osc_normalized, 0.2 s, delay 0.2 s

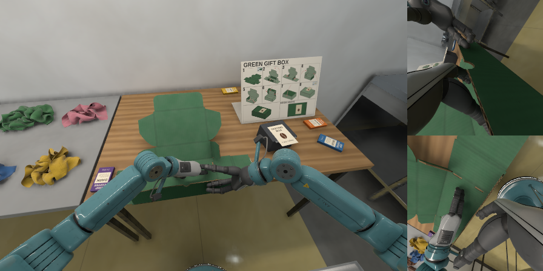R 388 -66 900, 23 97 -8, -3 -7 -100, 96, tips 15 -12 123, 19 105 124, 4 107 125. L 474 -13 794, 40 -5 -92, 0 100 -5, 96, tips 15 16 119, 21 -104 125, 4 -106 125. Base. Head -8 47. Camera 147 -12 1359, 68 -10 -73, -15 -99 0

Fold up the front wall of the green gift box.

[0.009, 0.002, 0.001, -0.004, 0.000, 0.011, -1.00, 0.000, 0.000, 0.000, 0.012, 0.003, 0.001, 0.000, 0.000, 0.000, 0.000, 0.000, 0.000, 0.000, 0.000, 0.000, -0.90, 0.000, 0.000, 0.000, 0.000, 0.000, 0.000, 0.000, 0.000, 0.000, 0.000, 0.000, 0.000, 0.000, 0.000]
